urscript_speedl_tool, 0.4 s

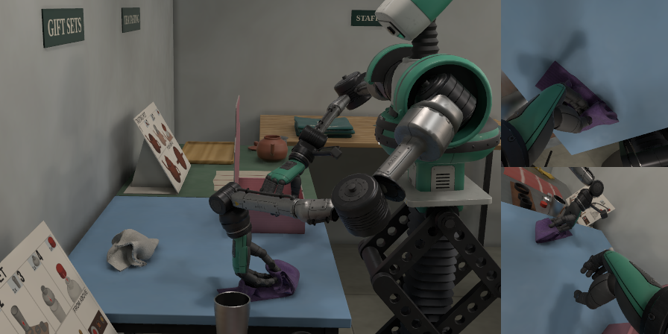R 93 527 1703, -11 99 -12, -71 -16 -68, 37, tips 15 21 124, 21 73 125, 4 73 125, -12 74 122, -28 75 109. L 60 604 1456, 84 52 16, 51 -85 11, 6, tips 14 -36 125, 21 -57 126, 4 -58 125, -12 -52 122, -28 -54 109. Base. Camera 644, 0 23 97, 100 -2 0

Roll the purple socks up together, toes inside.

speedl(in_tool([0.000, 0.000, 0.000, 0.00, 0.00, 0.00]), a=5) # right
rq_move(157) # right
set_thumb([0.000, 0.000, 0.000]) # right
set_index([0.000, 0.000, 0.000]) # right
set_middle([0.000, 0.000, 0.000]) # right
set_ring([0.000, 0.000, 0.000]) # right
set_little([0.000, 0.000, 0.000]) # right
speedl(in_tool([-0.001, 0.007, -0.020, 0.00, 0.00, 0.00]), a=5) # left
rq_move(198) # left
set_thumb([-0.001, 0.018, 0.002]) # left
set_index([0.002, -0.013, -0.002]) # left
set_middle([0.000, -0.007, -0.001]) # left
set_ring([0.000, -0.016, -0.001]) # left
set_little([0.001, -0.017, 0.000]) # left
set_base([0.000, 0.000, 0.000])
